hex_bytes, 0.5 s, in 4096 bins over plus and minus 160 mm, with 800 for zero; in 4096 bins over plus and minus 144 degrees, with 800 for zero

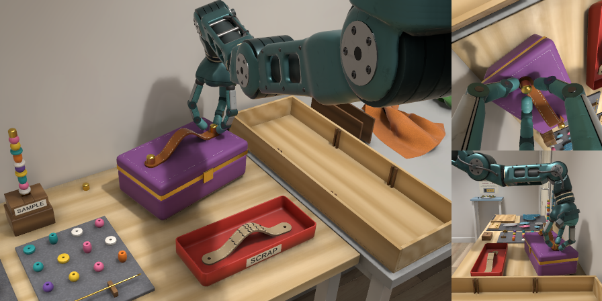R -5 635 1052, -7 97 -22, -32 -23 -92, 27, tips 0 -22 152, 19 11 152, -19 11 152. Base. Camera 754, 2 56 83, 100 -3 0

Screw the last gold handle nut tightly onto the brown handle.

8037F980A803818794D15800800800800800800800800800800800800
